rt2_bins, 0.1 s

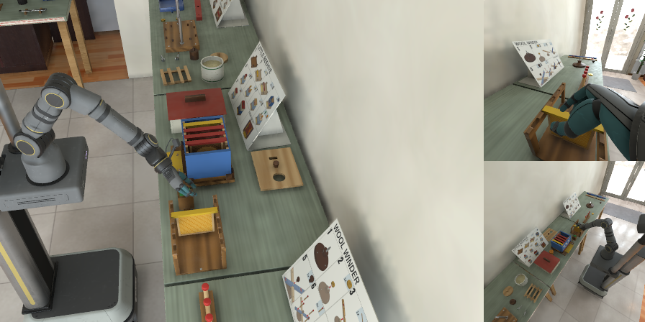R 567 -206 179, 68 0 -73, 1 -100 0, 14, tips 13 21 105, 13 58 106, 5 37 62. Base. Camera 552 -1316 1350, 12 72 -69, 99 -16 0

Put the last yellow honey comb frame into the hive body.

0 127 121 123 128 128 128 213 128 128 128 128 128 128 128 128 128 128 128 128
